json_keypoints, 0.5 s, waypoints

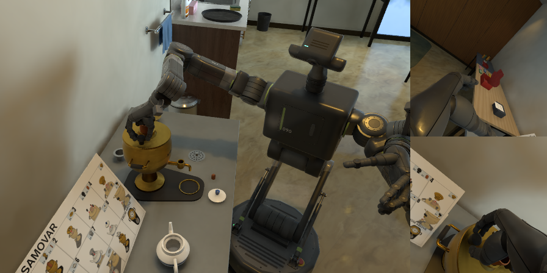R 496 -423 287, -1 0 -100, 45 -90 -1, 27, tips 16 26 124, 24 67 126, 6 68 125, -10 43 56, -22 42 51. L 490 242 465, 73 -64 -24, -66 -75 -1, 96, tips 15 12 123, 21 -106 124, 4 -106 125, -13 -107 122, -28 -104 102. Base. Camera 1093 186 921, -69 -41 -60, -55 83 6
{"right": {"points": [497.1, -423.6, 406.7, 485.8, -402.1, 286.8, 506.6, -444.0, 286.5], "thumb": [15.9, 25.9, 124.3], "index": [24.2, 67.5, 125.8], "middle": [5.5, 68.0, 125.4], "ring": [-10.0, 43.2, 55.5], "little": [-21.9, 41.7, 50.9]}, "left": {"points": [402.2, 318.7, 493.8, 452.1, 198.5, 465.0, 528.3, 286.0, 465.8], "thumb": [15.1, 12.0, 123.1], "index": [21.1, -105.6, 124.2], "middle": [4.0, -106.2, 125.3], "ring": [-12.6, -106.9, 121.5], "little": [-28.1, -104.4, 102.2]}, "base": [0.0, 0.0, 0.000]}

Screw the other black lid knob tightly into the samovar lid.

{"right": {"points": [497.1, -423.9, 407.2, 469.4, -424.4, 287.2, 524.7, -422.4, 287.2], "thumb": [14.9, 21.4, 124.3], "index": [23.9, 72.0, 125.8], "middle": [6.6, 71.6, 125.4], "ring": [-9.9, 41.0, 64.7], "little": [-20.6, 37.9, 57.6]}, "left": {"points": [403.3, 318.0, 493.4, 453.3, 197.8, 464.6, 529.4, 285.3, 465.2]}, "base": [0.2, 0.2, 0.000]}
